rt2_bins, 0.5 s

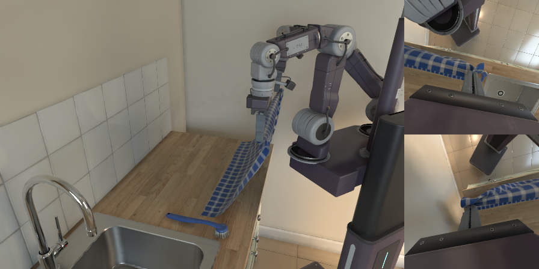R 472 4 333, 5 3 -100, -70 71 -1, 2. L 74 403 333, -1 -1 -100, -71 71 0, 2. Camera -604 945 744, 81 -40 -43, -45 -89 -1

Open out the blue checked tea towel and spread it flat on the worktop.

0 112 113 181 125 112 128 249 113 113 181 118 125 128 243
